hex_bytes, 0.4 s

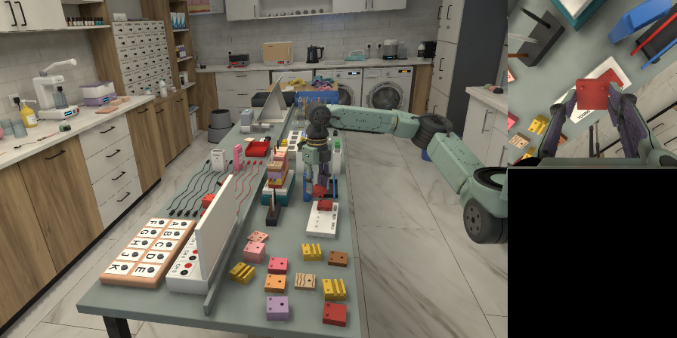R 178 515 1034, 0 100 0, 83 0 56, 49. Base. Camera 631, -2 39 92, 100 6 0

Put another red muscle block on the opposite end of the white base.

5C06849BA8027FF20BAB5800800800
